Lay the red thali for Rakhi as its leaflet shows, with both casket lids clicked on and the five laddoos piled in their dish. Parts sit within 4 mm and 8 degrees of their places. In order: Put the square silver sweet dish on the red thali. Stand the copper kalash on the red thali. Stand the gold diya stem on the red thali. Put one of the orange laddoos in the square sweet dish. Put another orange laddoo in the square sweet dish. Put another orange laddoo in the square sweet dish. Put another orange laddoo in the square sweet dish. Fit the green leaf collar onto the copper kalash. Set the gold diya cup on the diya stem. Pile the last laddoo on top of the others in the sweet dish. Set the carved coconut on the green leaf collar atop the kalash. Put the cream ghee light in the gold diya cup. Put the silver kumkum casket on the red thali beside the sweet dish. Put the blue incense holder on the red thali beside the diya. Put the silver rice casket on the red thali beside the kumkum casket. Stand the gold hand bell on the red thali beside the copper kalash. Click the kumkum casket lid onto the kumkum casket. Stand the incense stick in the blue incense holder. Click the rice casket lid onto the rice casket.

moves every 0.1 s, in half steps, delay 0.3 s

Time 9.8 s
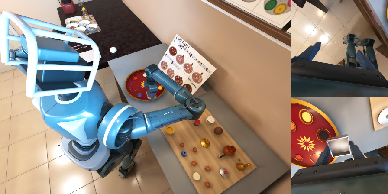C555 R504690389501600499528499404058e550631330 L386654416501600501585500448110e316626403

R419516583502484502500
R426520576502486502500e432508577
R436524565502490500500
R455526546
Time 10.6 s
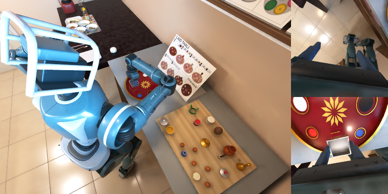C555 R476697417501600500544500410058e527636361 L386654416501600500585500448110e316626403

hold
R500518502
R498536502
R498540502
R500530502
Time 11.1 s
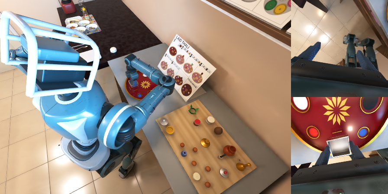C555 R476698417501600501544500410058e526637361 L386654416501600500585500448110e316626403

R500518500
hold
hold
hold
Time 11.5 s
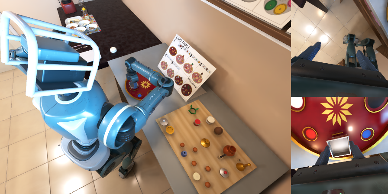C555 R475705418501600500544500410058e525641361 L386654416501600500585500448110e316626403

R500500500
R500506500
R500510500
R498512500
R498512500502500500500
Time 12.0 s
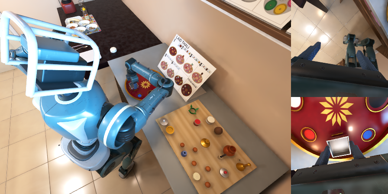C555 R475706417501600500544500410058e525641361 L386654416501600500585500448110e316626403

R500512500
R500512500
R500512500
R500512500
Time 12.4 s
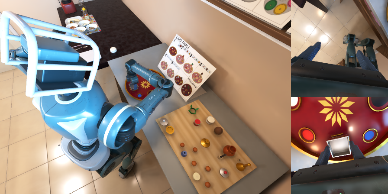C555 R475709417500600501545501410058e525643361 L386654416501600500585500448110e316626403

R500500500
hold
hold
hold
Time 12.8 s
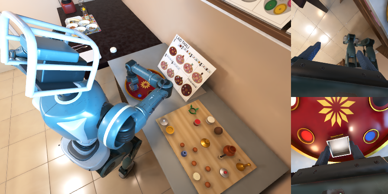C555 R475709417501600501544500410058e525643361 L386654416501600501585500448110e316626403

hold
hold
R500500500500500500514
hold
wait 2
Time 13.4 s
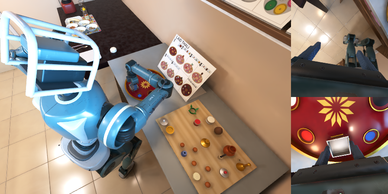C555 R475709417500600501544501410062e525643361 L386654416501600500585500448110e316626403

R500492498
R502472498
R514458488
R539458467
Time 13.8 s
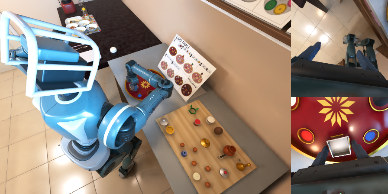C555 R475709417500600501544501410072e525643361 L386654416501600500585500448110e316626403

R565466445
R579474433e571482430
R584482426e571478420
R586486424
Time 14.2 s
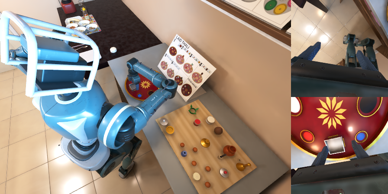C555 R483701411500600501544501410072e533639354 L386654416501600500585500448110e316626403

R588490424
R588492424
R586496424
R586498424
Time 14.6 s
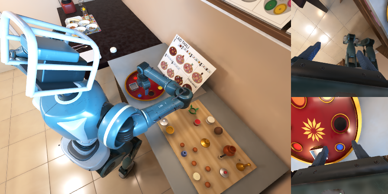C555 R500697396500600502544501410072e547636336 L386654416501600500585500448110e316626403

R586496426e525486397
R588492426e518484395
R586484426e509484396
R586478426e504482393
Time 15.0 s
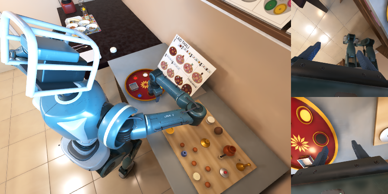C555 R518697380500600501544501410072e555634314 L386654416501600500585500448110e316626403

R584472427
R583468429
R583466429
R584466427
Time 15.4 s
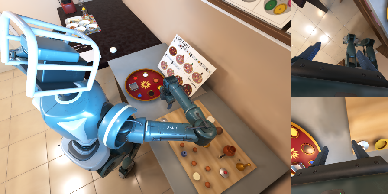C555 R536692365500600501544501410072e556631291 L386654416501600500585500448110e316627403

R583466429500498498500
R583468429
R584472427500500500500
R586478426
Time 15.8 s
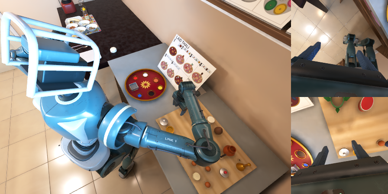C555 R554685350501600501545500411072e552629274 L386654416501600500585500448110e316627403

R586486426
R586494426
R588500428
R588504426
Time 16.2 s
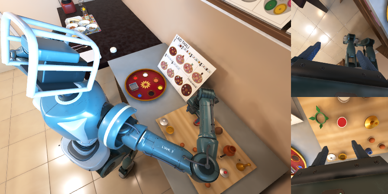C555 R572680335500600501545501411072e547628263 L386654416501600500585500448110e316627403

R588506426500500498500
R588508426
R588510428
R588514428
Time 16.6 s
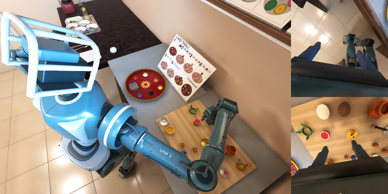C555 R590681319500600500545500411072e544628259 L386654416501600500585500448110e316627403

R583520429500500498500
R574524436
R560524450
R541526470
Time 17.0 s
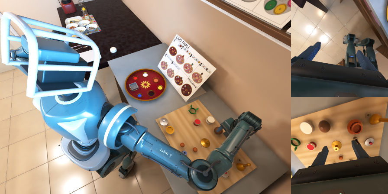C555 R608684304500600501545500411072e545628261 L386654416501600500585500448110e316627403

R522520485
R509512495
hold
hold
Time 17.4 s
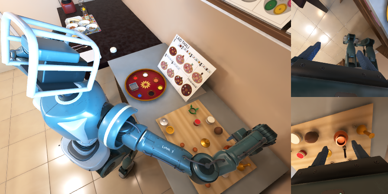C555 R617689296500600500545500411072e548629265 L386654416501600500585500448110e316627403

hold
hold
hold
R500500502
hold
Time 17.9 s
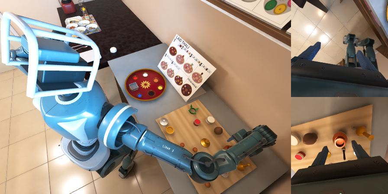C555 R617689296501600500545500411072e548629265 L386654416501600500585500448110e316627403

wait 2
R500512498500500500486
R500526498
R500532498498500500500
R500530498
R500524500
R500518500
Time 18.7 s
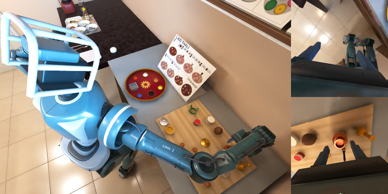C555 R617692296501600500545500411058e548629266 L386654416501600500585500448110e316626403

hold
hold
R500500500
hold
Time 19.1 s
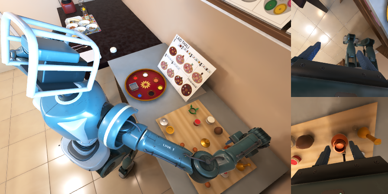C555 R617697296501600499545499411058e548630266 L386654416501600500585500448110e316626403

R500500500500500500469
hold
hold
hold
hold
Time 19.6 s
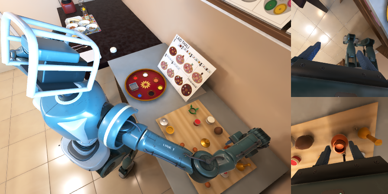C555 R617697296501600499545499411048e548630266 L386654416501600500585500448110e316627403

hold
hold
R500500500500500500490
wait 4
R500476500
R497448504
R488418512
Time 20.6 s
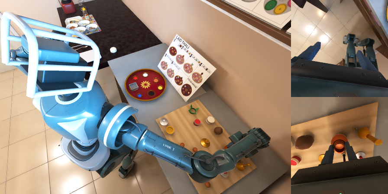C555 R617697296501600499545499411035e548630266 L386654416501600500585500448110e316626403

R474404522
R458410540
R443430560
R432460577
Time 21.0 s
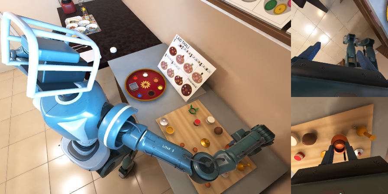C555 R616685297501600499545499411035e547628263 L386654416501600500585500448110e316626403

R425484586
R424500590
R426502592
R427502596
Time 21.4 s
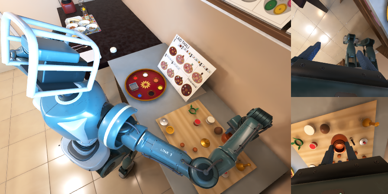C555 R604672311502600499545498411035e546627262 L386654416501600500585500448110e316626403

R427502596500498502500
R429504597
R431506595
R433514595e524502558
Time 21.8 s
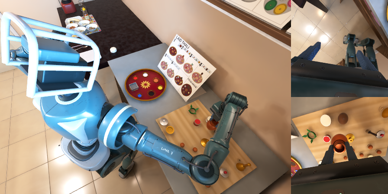C555 R588673330502600500545499411035e549628267 L386654416501600500585500448110e316626403

R437520596e523500564
R439524596
R439526596
R439528596
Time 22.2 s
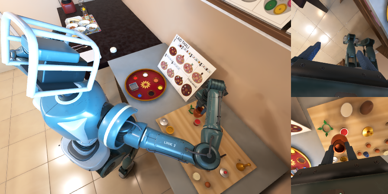C555 R574675350501600500545499411035e553629279 L386654416501600500585500448110e316626403

R439526598
R439524598e503510591
R441520598e496508592
R441514598e490506596
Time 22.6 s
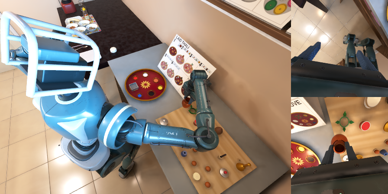C555 R561680370501600500545499411034e556632297 L386654416501600500585500448110e316626403

R439508598e483506601
R439506600e475506603
R439504600e467506600
R439506600502502502500e461500599 Le500502500
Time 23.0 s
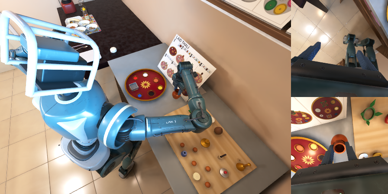C555 R547685393501600500545500411034e554633317 L386654416501600500585500448110e316626403

R437512598
R437514598
R439516596
R442524588
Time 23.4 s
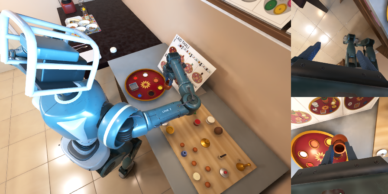C555 R536686411500600500545500411034e546634339 L386655416501600500585500448110e316627403

R450528576
R466528552
R482526528
R494518511
